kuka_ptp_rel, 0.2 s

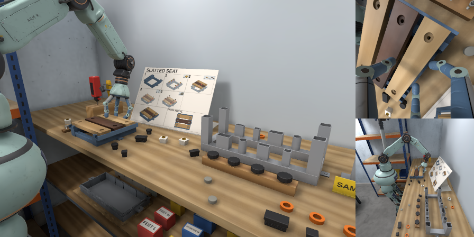R joints -12 47 87 0 60 12, 466 109 62, -32 -4 -95, 95 -1 -32, 73, tips 0 -52 146, 34 23 145, -33 22 146. Torso joints 307. Base. Camera -114 -726 354, 74 60 -30, 62 -78 -2

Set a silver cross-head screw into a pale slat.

PTP_REL {A1 -0.01, A2 -0.35, A3 0.08, A4 0.00, A5 0.26, A6 0.01}
GRIP(84.0)
SET_thumb({thumb_x 0.0, thumb_y -0.1, thumb_z -0.8})
SET_index({index_x 4.3, index_y 2.6, index_z -0.1})
SET_middle({middle_x -4.7, middle_y 1.4, middle_z 0.1})
